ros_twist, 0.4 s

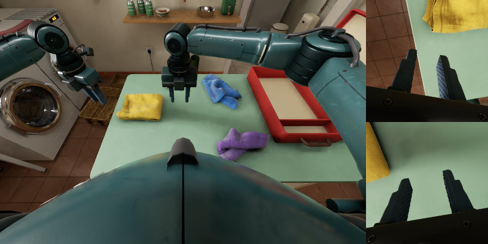R 478 13 124, 0 1 -100, 0 -100 -1, 43. L 459 305 138, 0 -8 -100, -36 -93 8, 28. Base. Head 0 54. Camera 102 0 496, 58 0 -81, 0 -100 0

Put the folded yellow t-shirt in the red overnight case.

right_twist: {linear: {x: 0.053, y: 0.124, z: -0.037}, angular: {x: 0.00, y: 0.00, z: 0.00}}
right_gripper: {position: 0.043}
left_twist: {linear: {x: 0.000, y: 0.000, z: 0.000}, angular: {x: 0.00, y: 0.00, z: 0.00}}
left_gripper: {position: 0.028}
cmd_vel: {linear: {x: 0.000, y: 0.000}, angular: {z: 0.000}}
head: {pan: 0.00, tilt: 0.00}
